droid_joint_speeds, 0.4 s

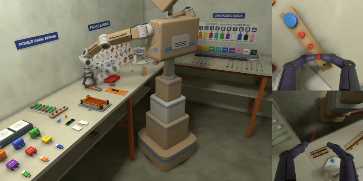R joints 113 43 -116 128 -73 7 83, 310 -278 1047, 0 0 -100, 1 100 0, 52, tips 0 -35 146, 0 34 147. L joints 75 59 -125 42 -48 27 -9, 326 644 865, 0 0 -100, 10 99 0, 9, tips 0 15 129, 0 -11 130. Torso joints 616. Base. Camera -1181 1125 1587, 75 -48 -46, -56 -83 -4

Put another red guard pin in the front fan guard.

[0.00, 0.00, 0.00, 0.00, 0.00, 0.00, 0.00, 0.59, 0.000, 0.000, 0.000, 0.000, 0.000, 0.000, 0.28, 0.16, 0.01, 0.26, -0.23, -0.16, -0.07, 1.00, 0.000, 0.000, 0.000, 0.000, 0.000, 0.000, 0.000, 0.000, 0.000, 0.000]
